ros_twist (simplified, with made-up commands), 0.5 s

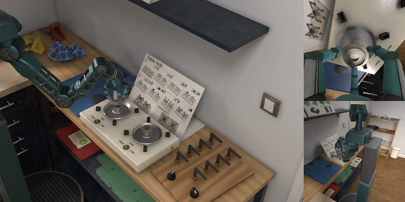R 444 -265 138, 0 0 -100, -99 15 0, 70, tips 0 -43 152, 38 22 152, -38 22 152. Base. Camera -404 -1516 1343, 51 59 -63, 76 -66 0

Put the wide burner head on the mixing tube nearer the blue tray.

twist: {linear: {x: -0.005, y: -0.008, z: -0.007}, angular: {x: 0.00, y: 0.00, z: -0.04}}
gripper: {position: 0.056}
thumb: {thumb_x: 0.000, thumb_y: 0.000, thumb_z: 0.000}
index: {index_x: 0.000, index_y: 0.000, index_z: 0.000}
middle: {middle_x: 0.000, middle_y: 0.000, middle_z: 0.000}
cmd_vel: {linear: {x: 0.000, y: 0.000}, angular: {z: 0.000}}
